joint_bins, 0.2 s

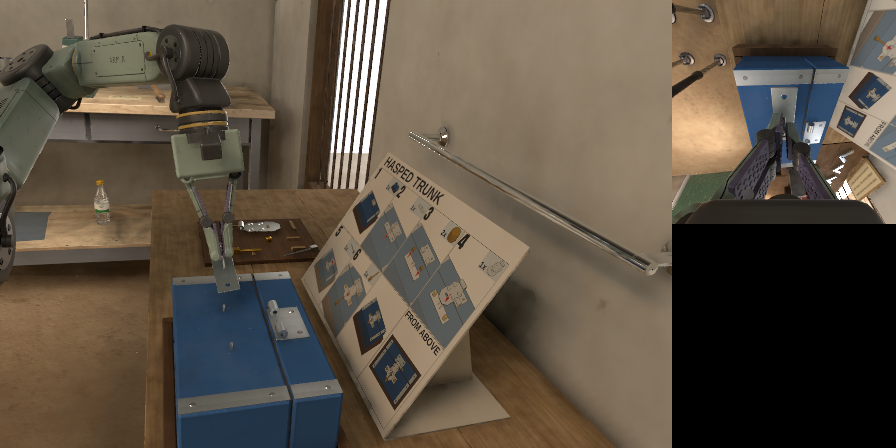R joints -86 109 56 132 -132 -82 -145, 532 -14 998, 12 -31 -94, 99 1 12, 3. Torso joints 592. Base. Camera 463 -650 1298, 31 87 -38, 95 -30 10

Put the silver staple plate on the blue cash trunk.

145 130 136 128 118 145 117 0 128 128 128 128
